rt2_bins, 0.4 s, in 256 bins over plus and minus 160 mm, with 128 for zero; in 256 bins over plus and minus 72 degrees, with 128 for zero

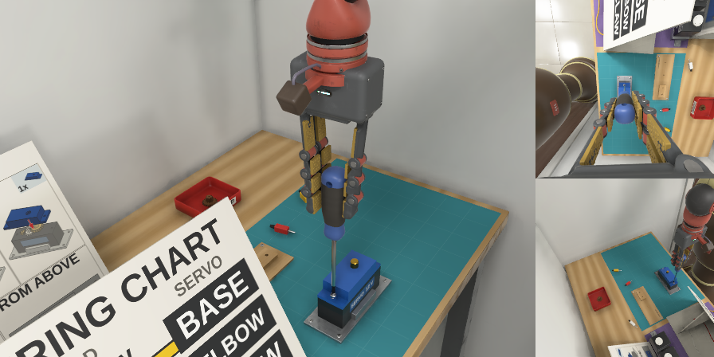R 491 76 222, 0 0 -100, 100 -2 0, 31. Camera 238 565 613, 49 -68 -55, -83 -56 -5

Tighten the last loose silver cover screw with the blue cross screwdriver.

0 128 129 128 128 128 217 213
